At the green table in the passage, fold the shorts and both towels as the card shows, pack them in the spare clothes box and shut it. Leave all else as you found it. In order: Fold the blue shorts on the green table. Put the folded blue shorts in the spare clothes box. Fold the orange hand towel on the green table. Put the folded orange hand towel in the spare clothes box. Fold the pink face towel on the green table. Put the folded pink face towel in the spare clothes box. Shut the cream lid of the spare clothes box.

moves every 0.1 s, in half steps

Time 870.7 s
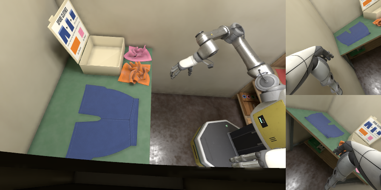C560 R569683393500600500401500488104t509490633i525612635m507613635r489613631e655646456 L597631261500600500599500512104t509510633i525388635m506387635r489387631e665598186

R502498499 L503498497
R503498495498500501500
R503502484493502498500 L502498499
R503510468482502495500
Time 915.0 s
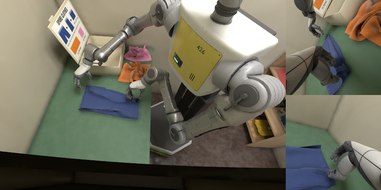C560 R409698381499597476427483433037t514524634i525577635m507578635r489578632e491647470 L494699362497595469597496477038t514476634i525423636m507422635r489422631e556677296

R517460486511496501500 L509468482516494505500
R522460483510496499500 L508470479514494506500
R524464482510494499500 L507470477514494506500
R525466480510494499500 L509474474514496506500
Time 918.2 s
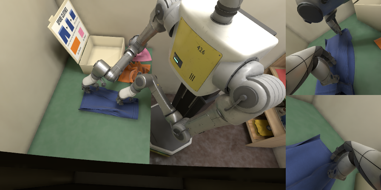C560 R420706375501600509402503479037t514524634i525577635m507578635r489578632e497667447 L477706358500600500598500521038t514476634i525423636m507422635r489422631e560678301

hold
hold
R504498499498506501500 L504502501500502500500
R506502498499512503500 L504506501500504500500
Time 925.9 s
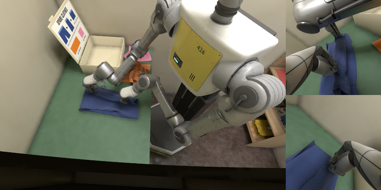C560 R422700372494600504400494498000t516537635i524552635m505554636r489552631e500671441 L478701357493600500599506514000t518450634i526441636m507451634r489448632e561678296

Rt504535485 Lt503471485
Rt504535485 Lt503471485
R502498499t504535485 Lt503471485
Rt504535485 Lt503471485
R501492497501498502500t504535484 L503494497501500502500t503471485
R501484491t504535484 L502488493t503471485e495498489
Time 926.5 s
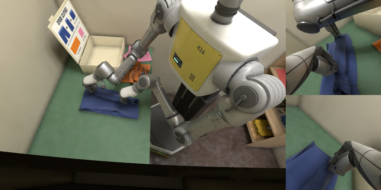C560 R422699371493600504400493497000t516537635i524552635m505554636r489552631e500671441 L478700357493600500599507514000t518450634i526441636m507451634r489448632e561678296

R502476487499496503500t504535484 L503484491499500503500t503471485
R501470483499496504500t504535485 L503480489499498504500t503471485
R501468483499496504500t504535485 L501478489499498504500t503471485
R503468482497496505500t504535485 L502480487499500504500t503471485
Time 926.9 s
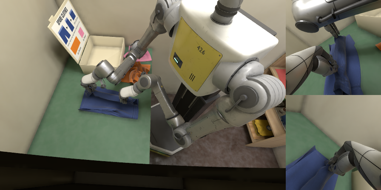C560 R421693368490599503401490495000t516537635i524552635m505554636r489552631e498670439 L478696355490600499598510515000t518450634i526441636m507451634r489448632e560678295

R502470480497496505500t504535484 L502480485499500504500t503471485
R502468479497496505500t504535484 L502478485499498504500t503471485
R501468477499494504500t504535484 L501478483499498504500t503471485
R503468476499494504500t504535484e478494490 L501478483497498505500t503471485
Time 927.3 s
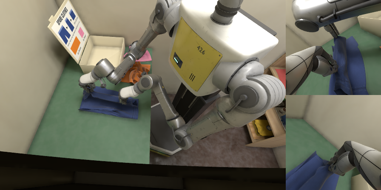C560 R421686363487599501401487491000t516537635i524552635m505554636r489552631e496670437 L478692351487599499598513516000t518450634i526441636m507451634r489448632e560678293

R502468474497496505500t504535484 L503480482497498505500t503471485
R502468472497496505500t504535484 L503480482499498504500t503471485
R502468472497494503500t504535484 L502480480499498504500t503471485
R501470470497494505500t504535484 L502480479497500505500t503471485
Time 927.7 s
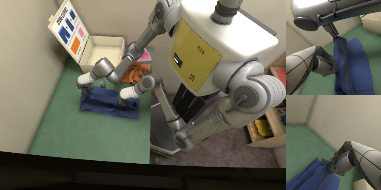C560 R421680357484599498402484488000t516537635i524552635m505554636r489552631e492670433 L477687347484599498597517517000t518450634i526441636m507451634r489448632e561678291

R501470470497494505500t504535484 L502480479497500505500t503471485e495496478
R501472470499494504500t504535484 L502482479499498504500t503471485e496496480
R501472468499496504500t504535484 L502482480499498504500t503471485
R503474468499496504500t504535484 L502482479t503471485
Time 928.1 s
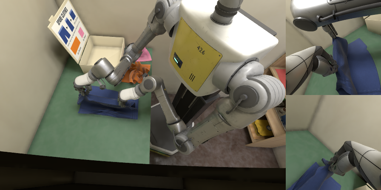C560 R421674350480598497403480484000t516537635i524552635m505554636r489552631e488669429 L477684343480598496596520517000t518450634i526441636m507451634r489448632e560677287

R502474466499494504500t504535484 L503484476497498503500t503471485
R502476466t504535484 L503484476497498505500t503471485
R500476466499496503500t504535484 L501484477t503471485
R502478466499496504500t504535484 L501486477499500504500t503471485
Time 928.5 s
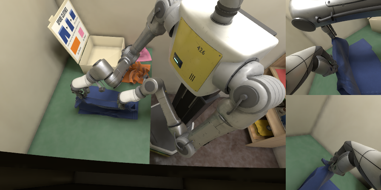C560 R420669343478597495404478481000t516537635i524552635m505554636r489552631e484668422 L477680337478597495596523518000t518450634i526441636m507451634r489448632e561677284

R502480466499496504500t504535484 L502488479t503471485
R501482468499496504500t504535484e481492479 L502488479499498503500t503471485
R501482468499496504500t504535484 L502488479497498503500t503471485
R501484470499496503500t504535484 L502490479t503471485
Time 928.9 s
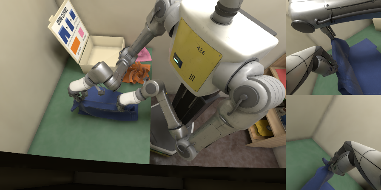C560 R420666337476597495406475479000t516537635i524552635m505554636r489552631e481667417 L477678333476597494595525518000t518450634i526441636m507451634r489448632e562676280

R501484470499496503500t504535484 L502490480499500504500t503471485
R502486472499496503500t504535484 L502490480499500504500t503471485e502496479
R502490479499496503500t504535484 L502494485t503471485e499496484
Rt504535484 Lt503471485e498498492
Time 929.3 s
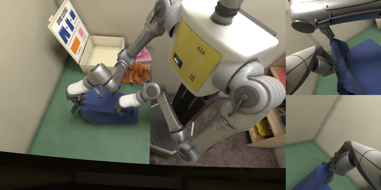C560 R420663331474596493407473476000t516537635i524552635m505554636r489552631e479666413 L476677329474596493595527518000t518450634i526441636m507451634r489448632e562676277

R502496499t504535484 Lt503471485
Rt504535484 Lt503471485
Rt504535484 L504498501t503471485
Rt504535484 Lt503471485
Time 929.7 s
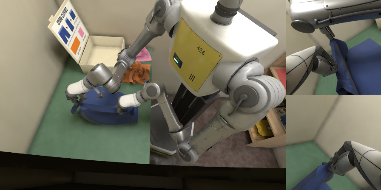C560 R420663331474596493407473476000t516537635i524552635m505554636r489552631e479666413 L477677329474596493595527518000t518450634i526441636m507451634r489448632e562676277

Rt504535484 Lt503471485
Rt504535484 L502498499t503471485
Rt504535484 Lt503471485
Rt504535484 Lt503471485
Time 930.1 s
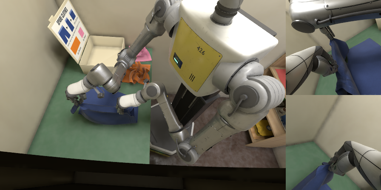C560 R420663331474596493407473476000t516537635i524552635m505554636r489552631e479666413 L477677329474596493595527518000t518450634i526441636m507451634r489448632e562676277

Rt504535484 Lt503471485
Rt504535484 Lt503471485
Rt504535484 Lt503471485
Rt504535484 Lt503471485
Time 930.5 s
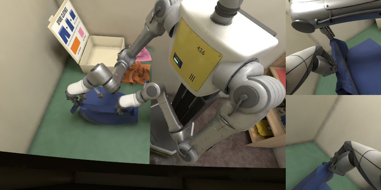C560 R420663331474596493407473476000t516537635i524552635m505554636r489552631e479666413 L477677329474596493595527518000t518450634i526441636m507451634r489448632e562676277

Rt504535484 Lt503471485
Rt504535484 Lt503471485
Rt504535484 Lt503471485
Rt504535484 Lt503471485
Rt504535484 Lt503471485
Rt504535484 Lt503471485
Rt504535484 Lt503471485
Rt504535484 Lt503471485
Rt504535484 Lt503471485
Rt504535484 Lt503471485
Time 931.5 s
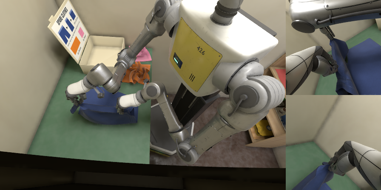C560 R420663331474596493407473476000t516537635i524552635m505554636r489552631e479666413 L477677329474596493595527518000t518450634i526441636m507451634r489448632e562676277

R503498510498502501500t504535484 L502498508498500501500t503471485
R505502528496502501500t504535484 L504500520494502500500t503471485
R505504542494502500500t504535484 L503500530492502500500t503471485
R504504547493504498500t504535484 L504500532492504500500t503471485
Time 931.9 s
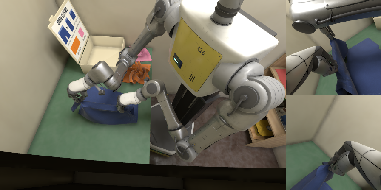C560 R420664336474596491406473478000t516537635i524552635m505554636r489552631e482668418 L477677332474596490595528517000t518450634i526441636m507451634r489448632e560676280

R503504543493504498500t504535484 L504502532491504499500t503471485
R504504539494504500500t504535484e518502543 L503504530491504499500t503471485
R504506539494504500500t504535484 L503504530493504498500t503471485
R504508539493502498500t504535484 L505506528493504498500t503471485
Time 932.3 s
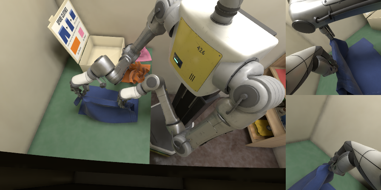C560 R420665345475596486406472482000t516537635i524552635m505554636r489552631e486669427 L477678339475595484595527512000t518450634i526441636m507451634r489448632e557676285

R504510539493502498500t504535484 L505508528491504499500t503471485e481498519
R504510539493504498500t504535484 L505508528491502497500t503471485e479496519
R504514539493504498500t504535484 L503508529492502496500t503471485
R503514537493502498500t504535484 L505510528492504496500t503471485
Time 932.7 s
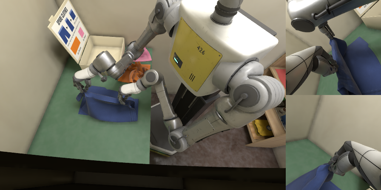C560 R420668353476595481405474486000t516537635i524552635m505554636r489552631e492669435 L477680345476595478596526508000t518450634i526441636m507451634r489448632e553675290

R504516534493502498500t504535484 L505512528493504498500t503471485
R504516534493502498500t504535484 L504512526493502498500t503471485
R504518534493502498500t504535484 L503514524491502497500t503471485
R502520535492502496500t504535484 L503514524491504497500t503471485
